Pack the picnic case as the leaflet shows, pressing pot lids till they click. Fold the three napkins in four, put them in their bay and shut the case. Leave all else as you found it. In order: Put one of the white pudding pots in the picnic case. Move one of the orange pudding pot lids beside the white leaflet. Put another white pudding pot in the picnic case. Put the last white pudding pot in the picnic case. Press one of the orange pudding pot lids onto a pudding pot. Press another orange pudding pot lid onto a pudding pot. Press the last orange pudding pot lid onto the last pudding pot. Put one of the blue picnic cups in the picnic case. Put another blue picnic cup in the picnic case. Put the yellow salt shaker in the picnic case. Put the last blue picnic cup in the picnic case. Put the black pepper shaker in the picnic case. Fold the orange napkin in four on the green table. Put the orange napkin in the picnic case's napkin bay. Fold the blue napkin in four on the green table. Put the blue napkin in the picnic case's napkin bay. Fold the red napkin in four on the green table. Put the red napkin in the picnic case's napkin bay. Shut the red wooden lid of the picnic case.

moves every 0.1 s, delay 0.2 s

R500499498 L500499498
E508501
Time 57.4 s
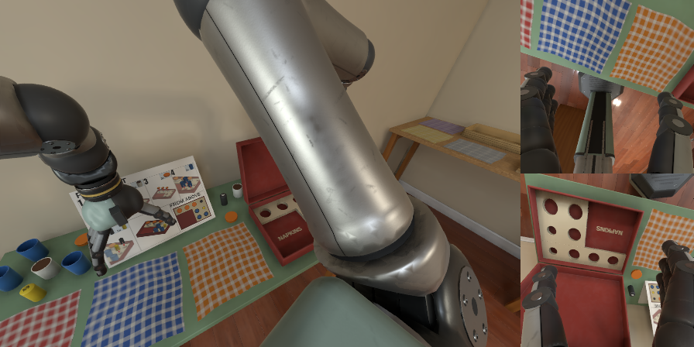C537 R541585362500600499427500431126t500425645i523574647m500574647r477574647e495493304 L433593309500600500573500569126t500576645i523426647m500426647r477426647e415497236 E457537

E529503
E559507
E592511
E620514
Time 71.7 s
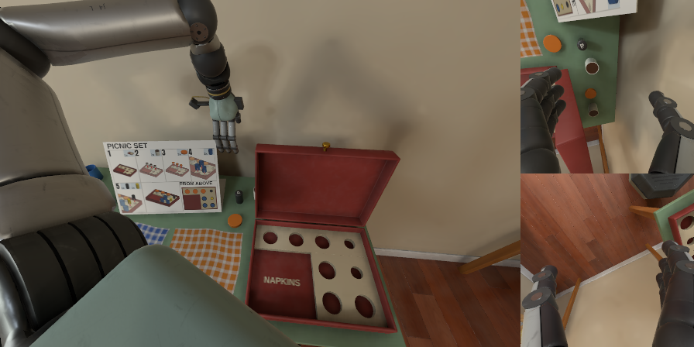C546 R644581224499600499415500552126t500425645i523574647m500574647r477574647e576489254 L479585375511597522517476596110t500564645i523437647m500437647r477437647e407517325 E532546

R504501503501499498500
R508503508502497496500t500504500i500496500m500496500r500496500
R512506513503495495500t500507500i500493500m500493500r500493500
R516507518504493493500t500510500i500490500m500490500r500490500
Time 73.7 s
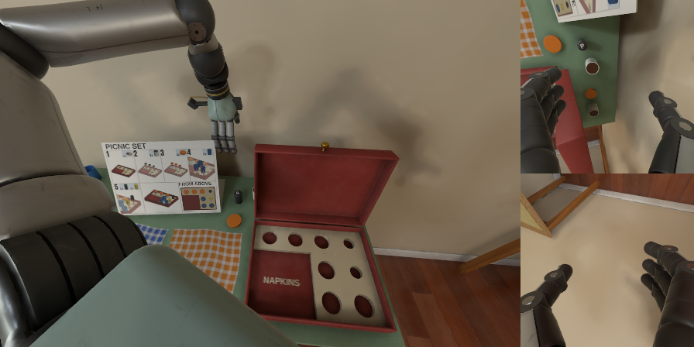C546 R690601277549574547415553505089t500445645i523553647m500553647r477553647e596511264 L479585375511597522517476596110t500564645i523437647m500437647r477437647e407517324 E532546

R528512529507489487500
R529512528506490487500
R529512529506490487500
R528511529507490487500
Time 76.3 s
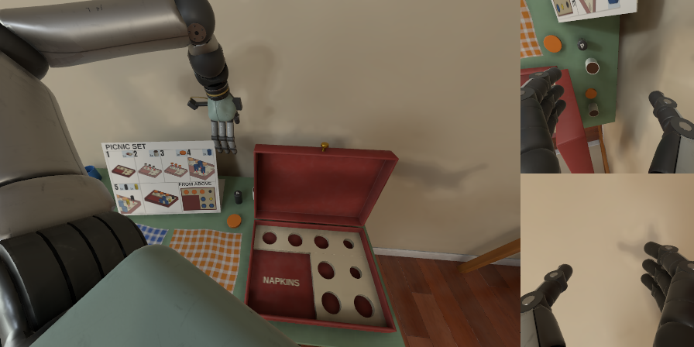C546 R729617320543526586460591493089t500445645i523553647m500553647r477553647e628565245 L479585375510597522517476596110t500564645i523437647m500437647r477437647e406517324 E532546

R504498492
R506497491501502499500e500507498
R508497488500502499500e500507498
R509496488500502499500e500507498
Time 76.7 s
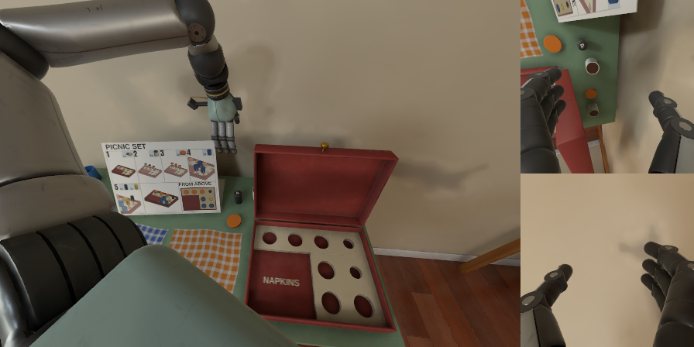C546 R732617317545525586461592494089t500445645i523553647m500553647r477553647e628566244 L479585375511597522517476596110t500564645i523437647m500437647r477437647e406517324 E532546

R511495486500502498500e501507496
R511494485500502498500e502507494
R511492485500502498500e503507493
R509491486501501497500e501509496
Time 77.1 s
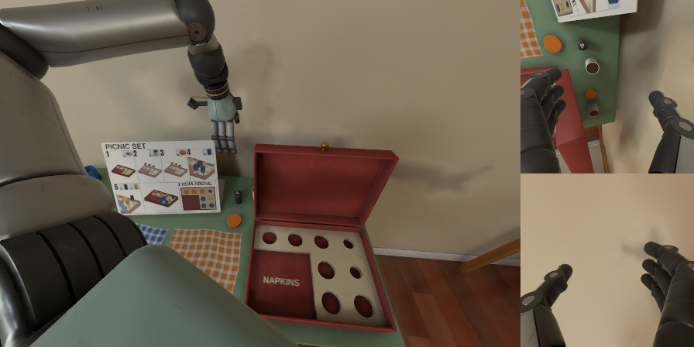C546 R737615312548524584463593494089t500445645i523553647m500553647r477553647e628568243 L479585375511597522517476596110t500564645i523437647m500437647r477437647e406517324 E532546

R508490487500499497500e500511495
R505490489500498498500e501508493
R502489491500497498500e502508493
R499490493499495498500e502509491
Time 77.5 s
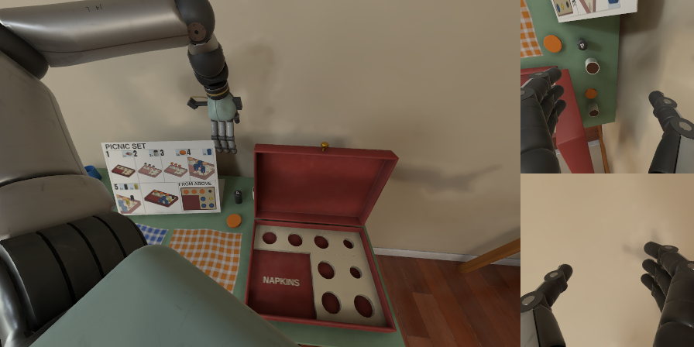C546 R741611307548523585466594494089t500445645i523553647m500553647r477553647e629571241 L479585375511597522517476596110t500564645i523437647m500437647r477437647e406517324 E532546

R494492497497493499500e502510491
R489495501496492500500e501510492
R483499505495490502500e501509492
R477504506494489503500e502511493
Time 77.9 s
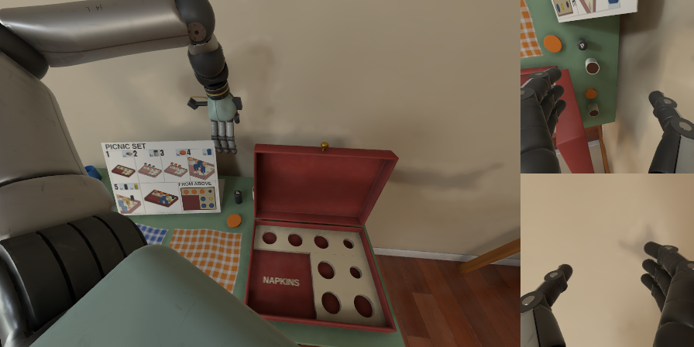C546 R740608306540526588468594487089t500445645i523553647m500553647r477553647e629575239 L479585375510597522517476596110t500564645i523437647m500437647r477437647e406517324 E532546

R472510506491488505500e501510491
R473516502488488504500e502507489
R491514489484493494500e504506487
R518503472482498479500e505502484
